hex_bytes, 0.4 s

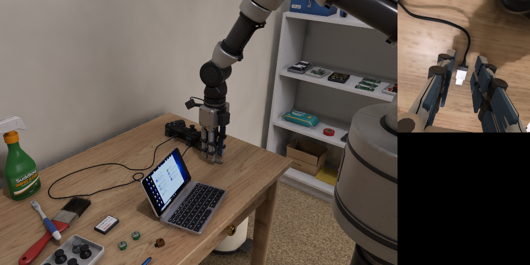R 52 568 934, 0 100 0, 66 0 75, 30. Camera 1362, 1 48 88, 100 -1 0

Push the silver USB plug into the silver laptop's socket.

7FB802887800800800BF0
